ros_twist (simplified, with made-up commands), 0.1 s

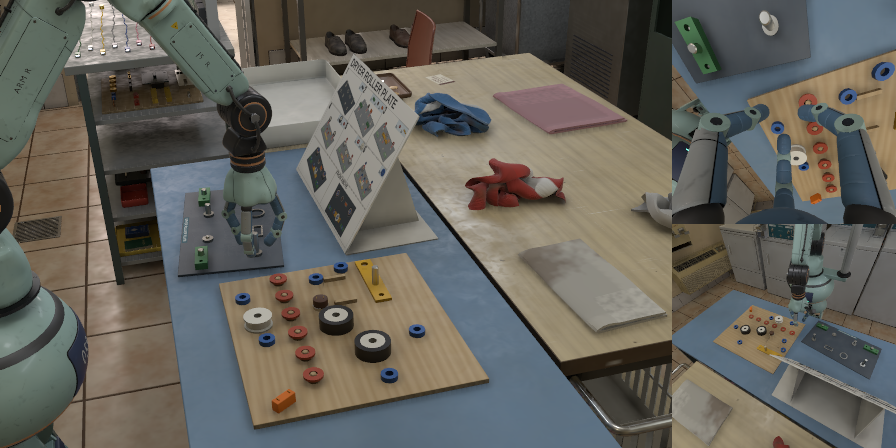R 418 113 953, -2 3 -100, 65 -76 -3, 39, tips 0 -28 147, 23 14 146, -24 14 147. Base. Camera 260 -1212 1685, 20 86 -47, 97 -25 -4

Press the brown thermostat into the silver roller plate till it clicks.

twist: {linear: {x: 0.069, y: -0.093, z: 0.000}, angular: {x: -0.01, y: -0.04, z: -0.71}}
gripper: {position: 0.040}
thumb: {thumb_x: 0.000, thumb_y: 0.000, thumb_z: 0.000}
index: {index_x: 0.000, index_y: 0.000, index_z: 0.000}
middle: {middle_x: 0.000, middle_y: 0.000, middle_z: 0.000}
cmd_vel: {linear: {x: 0.000, y: 0.000}, angular: {z: 0.00}}
